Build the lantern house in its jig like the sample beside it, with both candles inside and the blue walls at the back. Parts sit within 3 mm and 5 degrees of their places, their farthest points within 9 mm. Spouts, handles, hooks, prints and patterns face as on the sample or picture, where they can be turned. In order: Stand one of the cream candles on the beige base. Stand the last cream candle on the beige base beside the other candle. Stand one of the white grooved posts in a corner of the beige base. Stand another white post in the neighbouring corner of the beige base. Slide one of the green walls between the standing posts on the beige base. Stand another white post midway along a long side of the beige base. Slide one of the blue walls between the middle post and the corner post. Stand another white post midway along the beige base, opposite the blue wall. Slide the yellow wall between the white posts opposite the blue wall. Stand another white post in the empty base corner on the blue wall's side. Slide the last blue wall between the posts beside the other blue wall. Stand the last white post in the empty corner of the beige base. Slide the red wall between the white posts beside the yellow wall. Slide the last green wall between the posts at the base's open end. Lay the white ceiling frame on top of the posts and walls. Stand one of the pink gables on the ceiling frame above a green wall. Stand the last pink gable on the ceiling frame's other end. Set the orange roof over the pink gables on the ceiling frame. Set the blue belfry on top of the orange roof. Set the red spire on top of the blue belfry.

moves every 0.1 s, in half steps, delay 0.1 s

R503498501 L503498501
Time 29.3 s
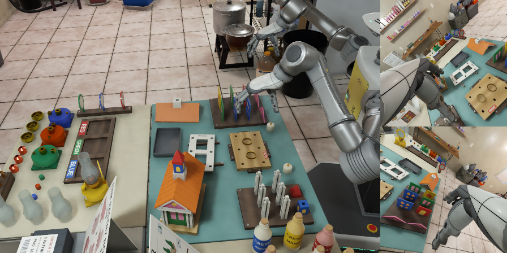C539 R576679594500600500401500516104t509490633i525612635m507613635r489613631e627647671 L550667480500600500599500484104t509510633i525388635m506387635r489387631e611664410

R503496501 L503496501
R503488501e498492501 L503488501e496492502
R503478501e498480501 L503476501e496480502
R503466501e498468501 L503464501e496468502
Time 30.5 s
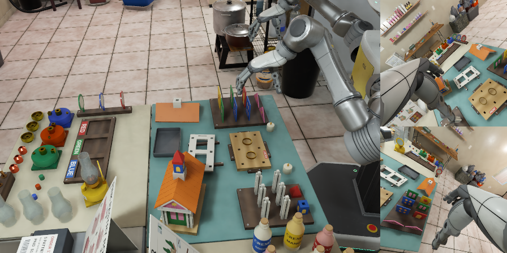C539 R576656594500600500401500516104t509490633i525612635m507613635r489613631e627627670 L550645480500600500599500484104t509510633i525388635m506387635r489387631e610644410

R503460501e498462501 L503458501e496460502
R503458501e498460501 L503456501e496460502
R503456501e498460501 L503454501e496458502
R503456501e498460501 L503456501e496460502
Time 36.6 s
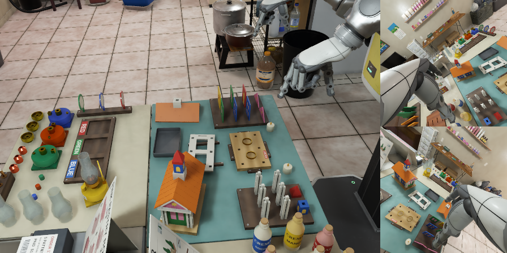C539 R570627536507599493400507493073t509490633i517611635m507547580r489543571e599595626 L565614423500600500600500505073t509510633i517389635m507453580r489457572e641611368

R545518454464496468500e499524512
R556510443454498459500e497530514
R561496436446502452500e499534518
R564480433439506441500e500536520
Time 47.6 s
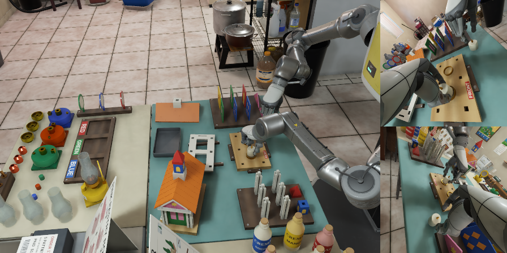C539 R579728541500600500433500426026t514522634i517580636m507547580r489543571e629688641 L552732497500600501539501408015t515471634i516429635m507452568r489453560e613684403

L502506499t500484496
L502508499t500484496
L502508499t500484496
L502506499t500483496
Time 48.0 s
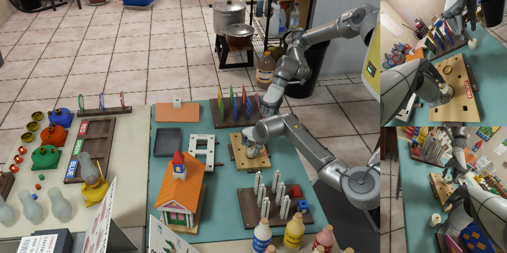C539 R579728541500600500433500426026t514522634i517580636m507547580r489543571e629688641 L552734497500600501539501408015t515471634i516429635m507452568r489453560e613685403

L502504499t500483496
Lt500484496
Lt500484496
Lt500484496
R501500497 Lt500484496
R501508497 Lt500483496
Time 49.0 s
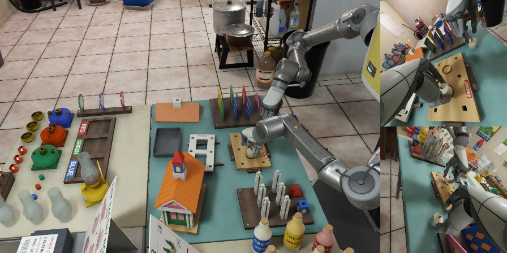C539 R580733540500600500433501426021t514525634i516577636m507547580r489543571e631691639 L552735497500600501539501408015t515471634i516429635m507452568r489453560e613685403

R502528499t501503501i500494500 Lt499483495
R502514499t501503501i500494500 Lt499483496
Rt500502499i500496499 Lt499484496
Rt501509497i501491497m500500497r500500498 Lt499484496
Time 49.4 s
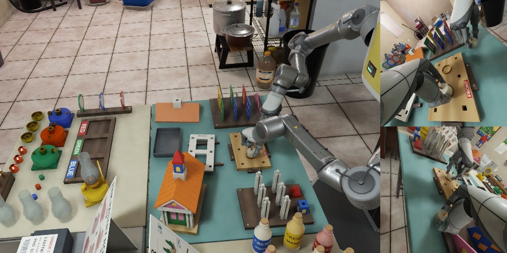C539 R580738540500600500433500426017t515527635i516572636m507547580r489543571e633693639 L552735497500600501539501408015t515471634i516428635m507452568r489453560e613685403

Rt501515495i502485495r500500497 Lt499484496
Rt501517496i502484495m500500496r500500497 Lt499488497i502512497
R499488498t501516496i502484495m500500497r500500497 L502500499t500496499i501504499
R496476495t501516496m500500497r500500497 Lt500501500i500499500
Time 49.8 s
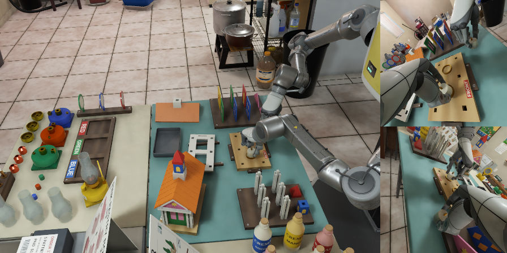C539 R579738540500600500433500426015t515528634i516571635m507547576r489543568e632692639 L552734497500600501539501408016t515472634i517428635m507452568r489453560e613685403

R485468485t501516496m500500497r500500497
R474468476t501516496m500500497r500501497 L504500498i500499500
R466472471t501516496m500500497r500501497 L502498499t500501500
R462478469t501516496m500500497r500501497 L502494499t500503500i500497500
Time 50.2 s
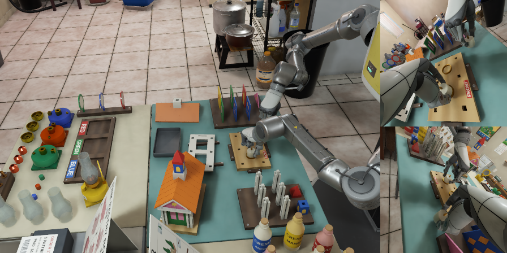C539 R575732537500600500433500426015t515528634i516571635m507548573r489544564e625691635 L552735497500600500539501408018t515473634i517426635m507452568r489453560e613685403

R461482467t501516496m500500497r500501497 L502484499t499508500i500493500m500501504r500501503
R460486467498502501500t501516496m500500497 L502472499i500492500m500501506r500503507
R460488467t501516496m500501498r500501499 L503458501m500500506r500503507
R461488467t501516496i503484496m500501498r500501499 L504450498i500498500m500500507r500502506
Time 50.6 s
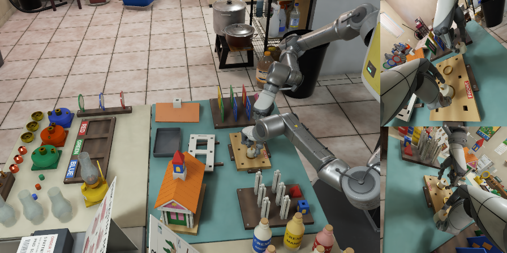C539 R565729529500600500433500426015t515528634i516571635m507548569r489545561e617691628 L552729497500600501539501408029t513480634i517418635m507453573r489456566e612682402

R461490467t501516496r500501499 L501452488500504500500m500500506r500501504
R459492466t500516496 L501460471500508500500t501497500i500501500m500501505r500500503
R459494466t501516496 L499460448500512500500t501494500i500504500m500500503
R460496467t501516496 L499454424500516500500t501495500
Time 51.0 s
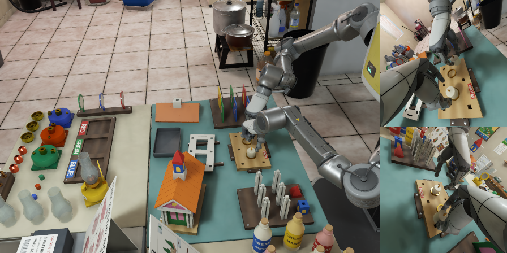C539 R557728523501600500433500426016t515528634i517571635m507549568r489546560e609690620 L552722493500600500536501407027t514479634i517418635m507453579r489457571e612675397

R467504471t501516496 L497450409500518500500t501496500i500504500
R475510478t501516496 L497450403499520498500t501497500i500503500
R486516489t501516496 L498452400499520498500t501497500i500503500
R497518497t501517496 L498454400499520498500i499503500
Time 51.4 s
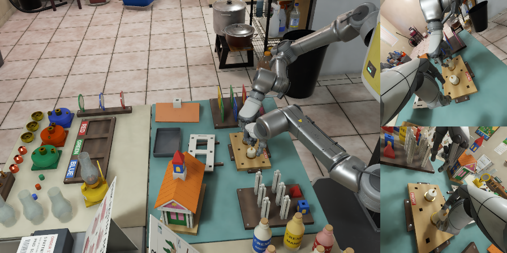C539 R550730517500600500433500426016t515528634i517571635m507549568r489546560e606690615 L551711471499600500521501402019t515474634i517424635m507453580r489456571e616663385

R503512501t501517496 L497460403499520498500i500501500
Rt501516496 L497470408499518498500t501493499i501507499m500500498r500500498
Rt501516496 L498486426499514498500t500499500i500502500m499500500r500500501
Rt501516496 L501502447497510499500t500496499i500504499m500500499r501500500
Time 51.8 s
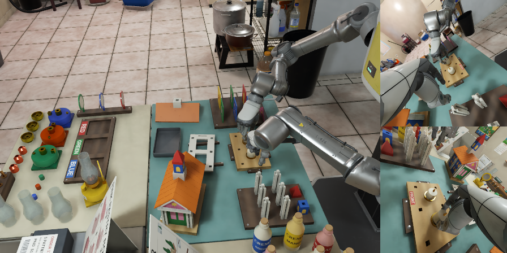C539 R550731517500600500433500426016t515528634i517571635m507549568r489546560e606691615 L550705453500600501509501400012t515469634i517428635m507453579r489456570e622656379

Rt501516496 L501514471498506501500t499503501i499498501m500500501r500500501
Rt501516496 L500518489500504500500
Rt501516496 L502514499
Rt501516496 Lt500501500
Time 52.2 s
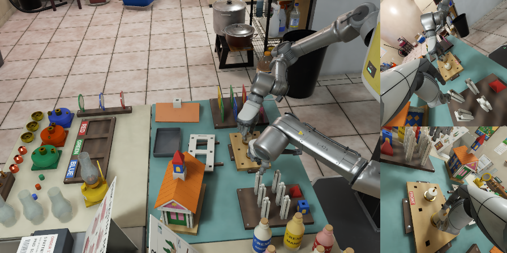C539 R550731517500600500433500426016t515528634i517571635m507549568r489546560e606691615 L550708449500600501505501400016t515472635i516426636m507453580r489456571e623657378

Rt501516496
Rt501516496
R503500501t501516496
Rt501516496
Rt501516496 L502502504
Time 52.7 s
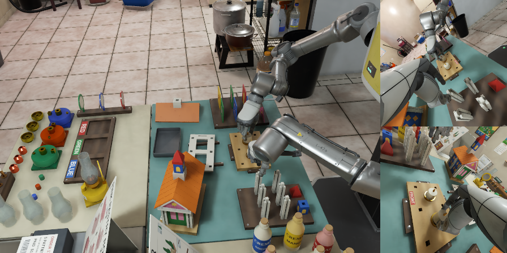C539 R550732517500600500433500426016t515528634i517571635m507549568r489546560e607691615 L550708449500600500505500400017t515472634i516426636m507453580r489456571e623657378

R502498504501498502500t501516496 L502510504
R502500504502498504500t501516496 L501522502t501496500i500505500
R501504502t501516496 L501532502t501495500i500506500
R502508499t501516496 L503534501t501495500i500506500
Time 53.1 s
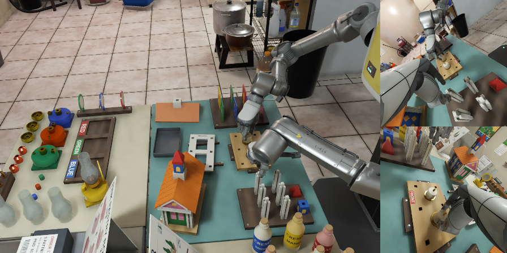C539 R550732518499600501433499426016t515528634i517571635m507549568r489546560e607692615 L550712449500600500505500400013t515470634i516428636m507453580r489456571e623660379

R503508501t501516496 L503528501t501496500i501506500
R501506502t501516496 L503518501t501496500i501506500
R501506502t501516496 Lt501496500i501507500
R501506502t501516496 Lt500496499i500505498
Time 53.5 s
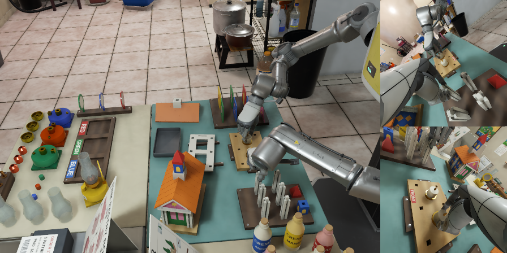C539 R550734517499600501433499426016t515528634i517571635m507549568r489546560e607692615 L550717449500600500505500400006t516466635i517434636m507453580r489456571e623662380

Rt501516496 Lt501489497i501510496m500500497r500500498
Rt501516496 Lt502483494i503516493r500500497
Rt501516496 Lt502483494m500500496r500500497
Rt501516496 Lt502482494i503517494m500500497r500500497
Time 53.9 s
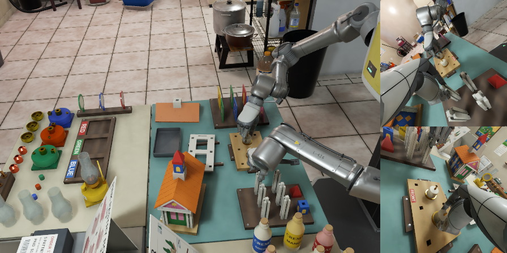C539 R550734517498600500433499426016t515528634i517571635m507549568r489546560e607693615 L550717449500600500505500400004t516465634i518436635m507453578r489456569e623662380

Rt501508498i501492498 L501492502t502481494i503519493m500500497r500500497
R503500503t500499500i500499500 L501482502t502480494m500500497r500500497
Ri500501500 L501468506t502480493m500500497r500499497
L499458513t502480493i501520492m500500497r500499497
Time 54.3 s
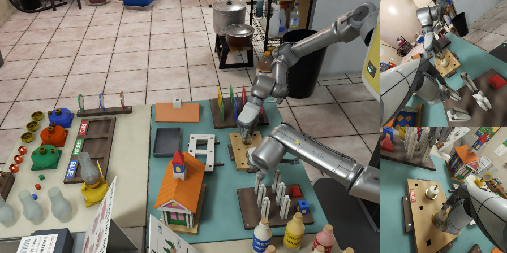C539 R550734517499600500433499426018t515527634i517572636m507549568r489546560e607693615 L550715449500600500505500400004t516464634i519436636m507453574r489456565e623661379

R502498504t500499500i500501500 L497456534t502481493i501520492m500500497r500499497
R502496504i500501500 L494460561t502481493m500500497r500499497
R502488504t499495500i500505500m500500501r500500501 L491468585t502481494m500500497r500499498
R503478503t499493500i500509500m500499506r500498505 L489476599t502481494m500499498r500499499e443500549
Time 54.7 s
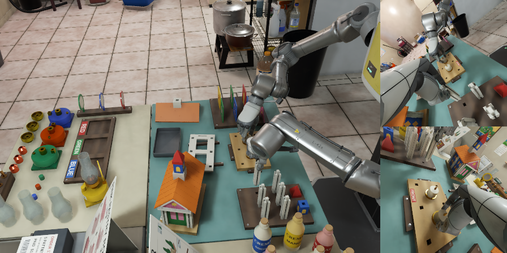C539 R550734518499600501433500426020t514525634i517574636m507549568r489546560e607692615 L548707458500600500505500400004t516465634i517436635m507452570r489455561e616659384

R503462501500502500500i500507500m500498508r500497507 L487482606t502481494m500499498r500499499
R503444501t500497500m500498508r500497507e477472503 L487488606t502480493
R500436515500508500500i499501500m500500506r500499506e481468512 L488494603t502480493
R496438537498516501500m500501504e496474526 L489496605t502480493
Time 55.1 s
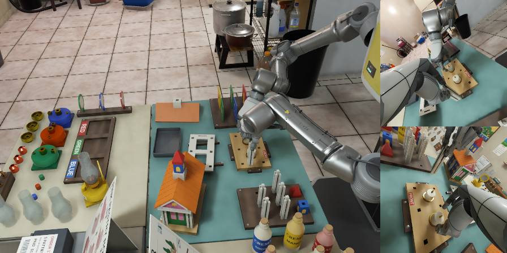C539 R550723519498600501431499428029t513519634i517582636m507546577r489543569e604687617 L545704483500600500505500400005t516465634i517436635m507451568r489454560e605660396

R494448561496524502500t501505501i500496500m500501503r500501503e514480542 L487496606t502480493
R490456587497528503500i500494500 L487498606t502480493
R488464603497532503500r500500501 L489500605t502480493
R487472610497532503500t501505500i500495500 L489502605t502480493
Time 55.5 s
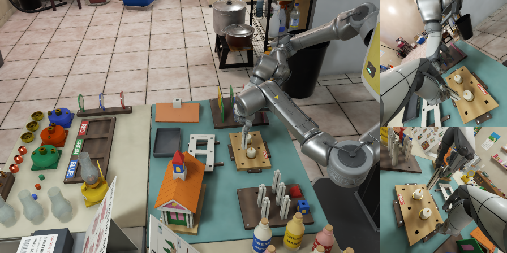C539 R548714533497600499420497440023t514523635i516578636m507547580r489544571e610684628 L542704502501600500505500400005t516465634i517436635m507451567r489454560e595662412

R487478610497532503500t500506499i500495499r500500499 L488506601t502480493
R485482611497534503500t500502500i500498500r500500499 L487512595t502480493
R485486611500534504500t500503499i500496499 L490520577t502480493
R486486609500532504500t501509498i501491498m500500498r500500498 L496528550t502480493
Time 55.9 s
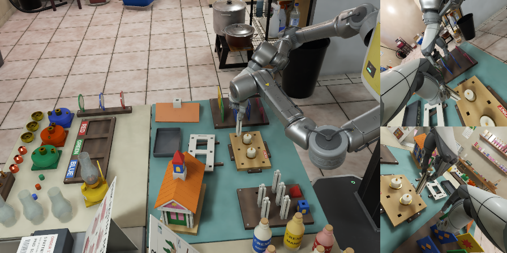C539 R545710560493600497407493464016t515528634i517573635m507547580r489544571e622680641 L539707525501600500505500400005t516465634i517436635m507451567r489454560e589664429

R487488606500532504500t500500499i499500500m499500500r500500501 L500530524t502480493
R487492606500532504500t499497501i499503501m500500501 L501526506t502480493
R490502596500530504500i499505501 L502518499t502480493
R492514576500524504500e535496520 Lt502480493
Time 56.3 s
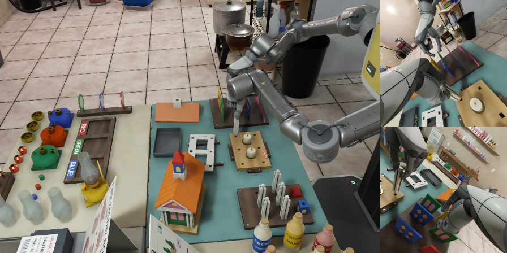C539 R542709582490599498402489486016t515528634i516573635m507547580r489544571e633677650 L539712529500600500505500400005t516465634i517436635m507451567r489454560e589667432

R495522548502518504500 Lt502480493
R499524522 Lt502480493
R502520504503504501500 Lt502480493
Lt502480493
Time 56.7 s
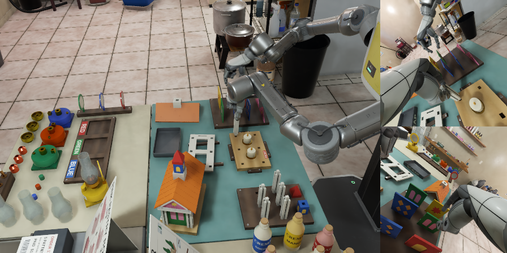C539 R541713589488599499401488494017t515527635i516573635m507547581r489544572e637678651 L539713529500600500505500400005t516465634i517436635m507451567r489454560e589667432

Lt502480493
Lt502480493
Lt502480493
Lt502480493
Lt502480493
R502498495 L503500497t502480493
Lt502480493
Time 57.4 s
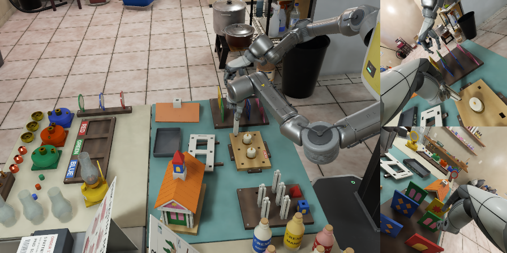C539 R541714589488599500401488495017t515527635i516573635m507547581r489544572e637679651 L539713529500600500505500400005t516465634i517436635m507451567r489454560e589667432

L503498497t502480493
Lt502480493
Lt502480493
Rt501504500i500499500 Lt502480493
Rt501507500i500496500 L501498497t502480493
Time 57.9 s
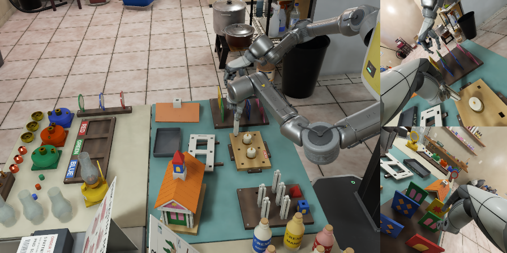C539 R541714588488599500401488495016t515528635i516573635m507547581r489544572e637679650 L539713528500600500505500400005t516465634i517436635m507451567r489454560e589667432

L501500497501498497500t502480493
Rt501505500i500496500 L501500497t502480493
Ri500496500 L501500497501496497500t501480493
Ri500499500 L501502497t501480493
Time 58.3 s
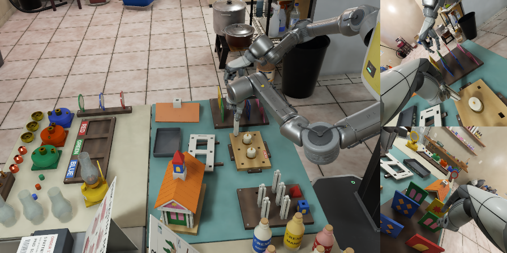C539 R541714588488599500401488495007t516535635i516569635m507547581r489544572e637679650 L539713528501600501506500400005t516465634i517436635m507451567r489454560e589667432

Rt501507498i501494498m500500499r500500499 L501506497t501480493
Rt500501500i500499500r500500499 L504508498t501480493
Rt500503499i500498500 L504510498t501480493
Rt500507498i501494499m500500498r500500498 L504514498t501480493
